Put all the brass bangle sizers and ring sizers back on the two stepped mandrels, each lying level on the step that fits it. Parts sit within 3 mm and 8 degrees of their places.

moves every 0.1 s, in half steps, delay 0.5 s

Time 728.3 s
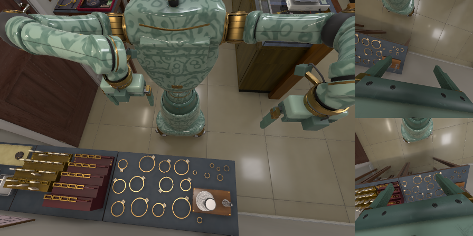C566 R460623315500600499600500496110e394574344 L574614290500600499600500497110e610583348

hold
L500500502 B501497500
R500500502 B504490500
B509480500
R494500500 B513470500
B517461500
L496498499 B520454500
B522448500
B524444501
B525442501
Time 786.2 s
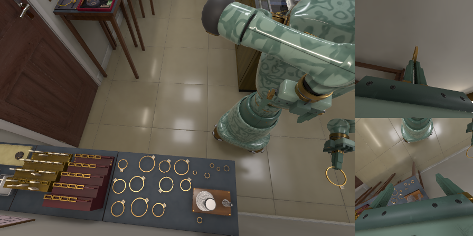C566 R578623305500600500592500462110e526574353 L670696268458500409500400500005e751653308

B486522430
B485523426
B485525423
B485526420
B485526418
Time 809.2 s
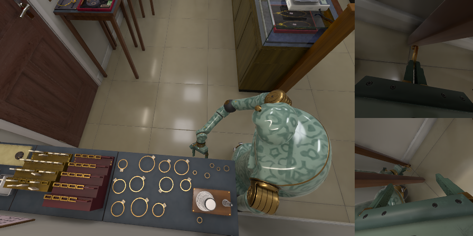C566 R531825300496573432429546554110e584754379 L554889232473591469404477513005e581770229

L504484501495506503500
L504482501495506505500
L504482501493506506500
L504484501493506504500
L504484501495506503500
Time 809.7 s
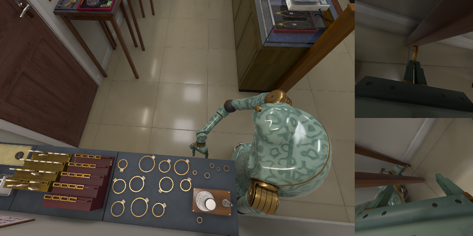C566 R531825300496573432429546554110e584754379 L554886232470589466405475518005e583770226

L504482501495506503500
L504482501495506503500
L502484501495506503500
L504484499495506503500
L504484499495506503500
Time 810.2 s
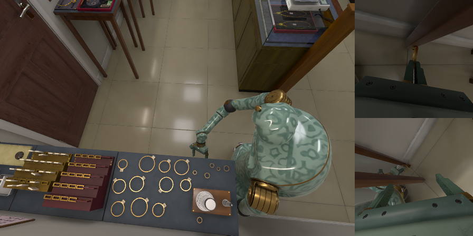C566 R531825300496573432429546554110e584754379 L556882232465586463407473525005e587769223

L504482499493506504500
L504482501493504504500
L504484501494504501500e502498493
L502484500494504501500
L502484500494504501500
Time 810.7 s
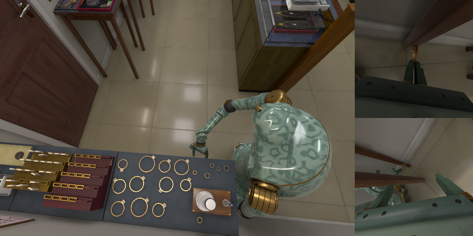C566 R531825300496573432429546554110e584754379 L557878233461584461409472531005e590768220

L502486500494504501500
L502492500
L502494500
hold
hold
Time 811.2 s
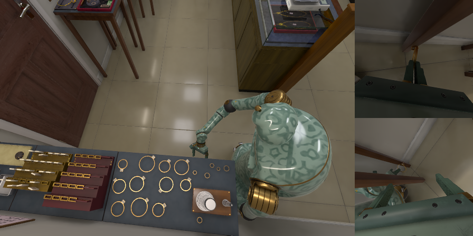C566 R531825300496573432429546554110e584754379 L558873233457580458411472537005e592768219

hold
L500496500498502500500
L500492500496502499500
L502488501493504498500
L502484501491506498500
L502480501489506499500
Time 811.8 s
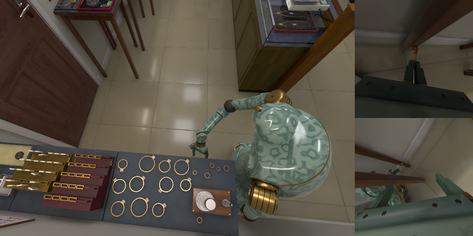C566 R531825300496573432429546554110e584754379 L558871233456579457412473539005e593767218

L500480502489506497500
L500482502489506497500
L502482500491506496500
L502480500491506496500
L502480500489506497500
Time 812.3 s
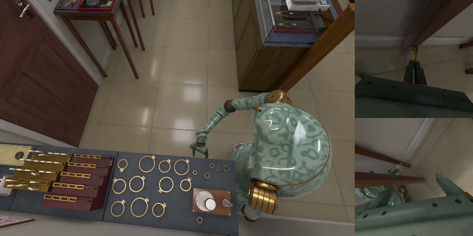C566 R531825300496573432429546554110e584754379 L558868233456577454413477544005e594767217

L502482501489504499500
L502482501489504499500
L502480501489504497500
L502480501487506497500
L500480502487506499500
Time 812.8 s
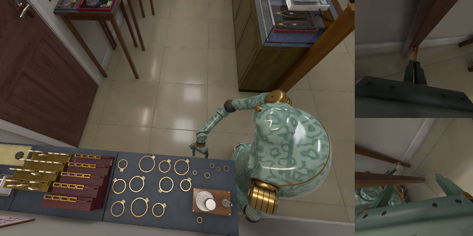C566 R531825300496573432429546554110e584754379 L559863233456575450415484550005e596766216

L500478502489504499500
L502478501489502499500
L502478501487504499500
L500476502488504501500
L502476501490504501500
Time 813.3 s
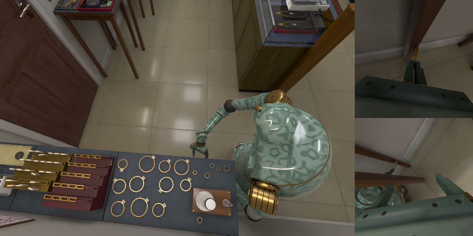C566 R531825300496573432429546554110e584754379 L559858234456570444417493556005e598766218

L502476501490502501500
L500476502490502502500
L500478502492502502500
L502482501494502501500
L502488501494502501500
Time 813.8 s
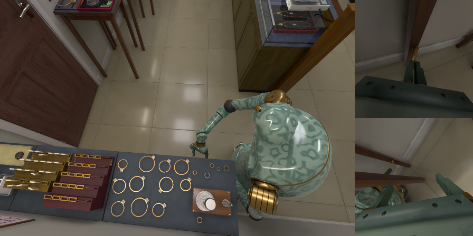C566 R531825300496573432429546554110e584754379 L560852234455564438419499559005e601766219

L500492500
L500496500
hold
hold
Le491502496
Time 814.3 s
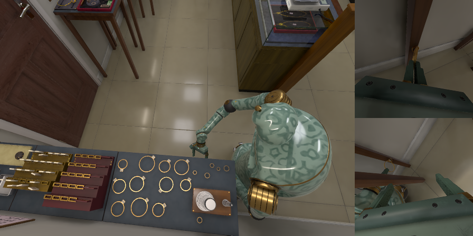C566 R531825300496573432429546554110e584754379 L560847235453560435420503560005e604766220

Le472504488
Le455506485
Le447506485
Le445506487
Le446504491
L502498500500498498500e445504495
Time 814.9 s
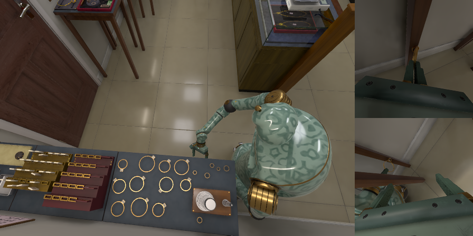C566 R531825300496573432429546554110e584754379 L560847235453559434420503560005e603766220

Le444502500
Le445502504
L500500500e446500507
Le447500511
Le446498514
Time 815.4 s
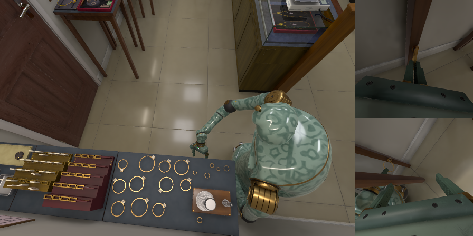C566 R531825300496573432429546554110e584754379 L560847235452559435421503561005e590767216

Le445498518
Le446496524
L502500500e445494528
L504500499
hold
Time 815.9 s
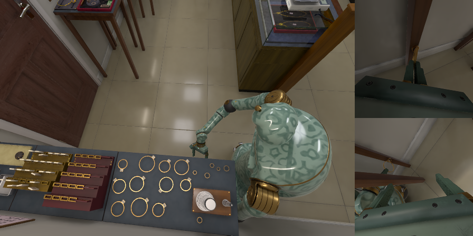C566 R531825300496573432429546554110e584754379 L560846235453559435420503560005e575767217

L502500500
hold
hold
B499499501
B497493501
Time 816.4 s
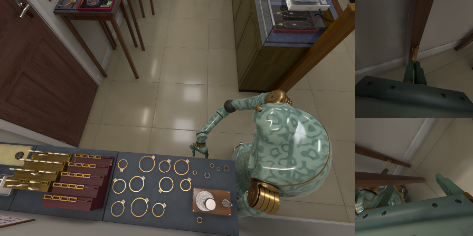C566 R531825300496573432429546554110e584754379 L560846235453559434420503560005e569767219

B493484500
B489474500
B485466500
B481459500
B479453499
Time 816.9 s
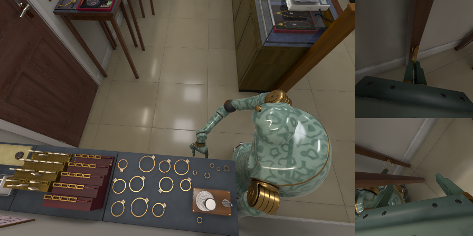C566 R531825300496573432429546554110e584754380 L561847235453559434420503560005e569767219

B477447499
B475443499
B474441500
B474440500
R500500500 B475442499
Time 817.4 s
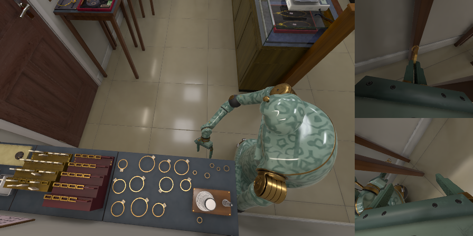C566 R543825312497573432429546554110e595754391 L572847246453559434420503560005e581767230

B476445499
B477449500
B480454500
B483461499
B486469499
